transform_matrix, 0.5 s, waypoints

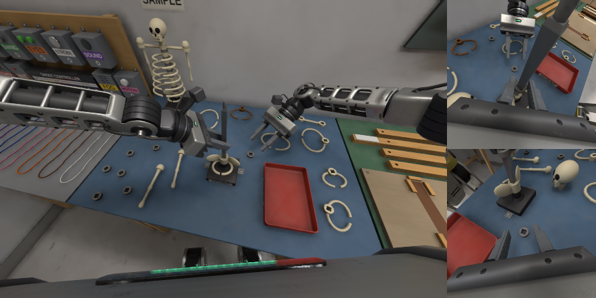R 443 -150 63, -34 69 -64, 90 44 0, 47. L 383 -23 150, 19 -74 -64, -97 -25 0, 25. Base. Head -4 53. Camera 114 -5 471, 60 -4 -80, -6 -100 0
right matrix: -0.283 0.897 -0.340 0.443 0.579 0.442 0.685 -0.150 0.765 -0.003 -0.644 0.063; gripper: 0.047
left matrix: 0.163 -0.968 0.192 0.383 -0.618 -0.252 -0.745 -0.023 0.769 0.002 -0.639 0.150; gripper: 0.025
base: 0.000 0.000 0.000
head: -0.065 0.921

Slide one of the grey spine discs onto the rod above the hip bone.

right matrix: -0.282 0.897 -0.340 0.444 0.578 0.442 0.686 -0.151 0.765 -0.003 -0.644 0.063
left matrix: 0.161 -0.968 0.192 0.382 -0.619 -0.251 -0.744 -0.022 0.768 0.001 -0.640 0.097; gripper: 0.045
head: -0.065 0.920
